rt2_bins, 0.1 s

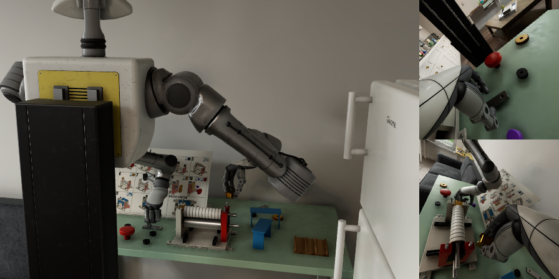R 488 -331 177, -10 15 -98, 55 83 8, 22, tips 15 31 134, 24 69 136, 6 70 135, -11 64 132. L 480 -18 19, 0 0 -100, 100 -6 0, 19, tips 16 -26 122, 17 -76 123, 7 -47 80, -11 -43 71. Base. Camera -1015 -509 707, 96 17 -21, 18 -98 1

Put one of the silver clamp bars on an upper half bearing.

0 123 129 128 128 128 142 237 128 128 128 128 128 128 128 128 128 128 128 128 128 128 128 128 128 128 208 128 128 128 128 128 128 128 128 128 128 128 128 128 128 128
